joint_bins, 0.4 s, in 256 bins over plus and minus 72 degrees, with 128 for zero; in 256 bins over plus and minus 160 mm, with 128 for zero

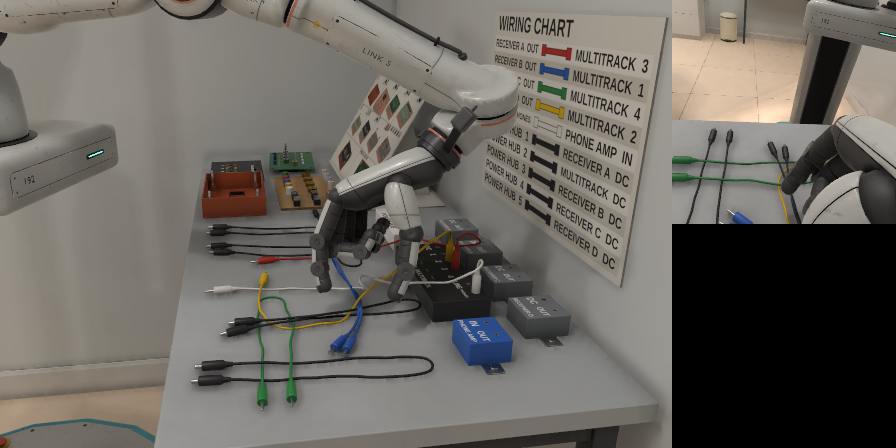R joints -6 76 41 -62 132 151, 652 -39 73, -3 -41 -91, -100 6 1, 49, tips 22 18 176, 21 115 178, 9 62 106, -14 58 94, -30 56 84. Torso joints 589. Base. Camera 779 -770 422, -20 92 -34, 98 21 0

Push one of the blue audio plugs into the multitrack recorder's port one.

130 134 121 128 131 130 92 128 128 128 128 128 128 128 128 128 128 128 128 128 128 128 128 128 128 128
